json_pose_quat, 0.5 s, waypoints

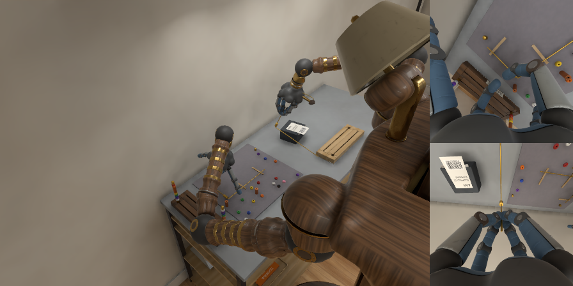R 665 -456 1127, 31 6 -95, 58 78 24, 0, tips 0 -8 179, 9 0 180, 0 9 180, -9 0 180. L 718 -6 963, 21 6 -98, -3 -100 -7, 12, tips 0 16 163, 146 0 158, 0 -16 163, -146 0 157. Base. Camera -98 653 2023, 60 -49 -63, -69 -72 -10
{"right": {"position": [0.665, -0.456, 1.127], "rotation": [0.141, 0.322, 0.933, 0.079], "gripper": 0.000, "thumb": [0.000, -0.008, 0.179], "index": [0.009, 0.000, 0.180], "middle": [0.000, 0.009, 0.180], "ring": [-0.009, 0.000, 0.180]}, "left": {"position": [0.718, -0.006, 0.963], "rotation": [0.031, -0.994, 0.016, -0.103], "gripper": 0.012, "thumb": [0.000, 0.016, 0.163], "index": [0.146, 0.000, 0.158], "middle": [0.000, -0.016, 0.163], "ring": [-0.146, 0.000, 0.157]}, "base": [0.000, 0.000, 0.000]}

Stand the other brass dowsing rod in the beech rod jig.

{"right": {"position": [0.614, -0.559, 1.126], "rotation": [0.157, 0.547, 0.821, 0.037], "thumb": [0.000, 0.006, 0.171], "index": [-0.010, -0.001, 0.168], "middle": [0.000, -0.009, 0.168], "ring": [0.009, 0.000, 0.169]}, "left": {"position": [0.725, 0.010, 0.896], "rotation": [0.001, -1.000, 0.012, 0.000], "thumb": [0.000, 0.015, 0.162], "index": [0.146, 0.000, 0.157], "middle": [0.000, -0.015, 0.162], "ring": [-0.145, 0.000, 0.158]}}
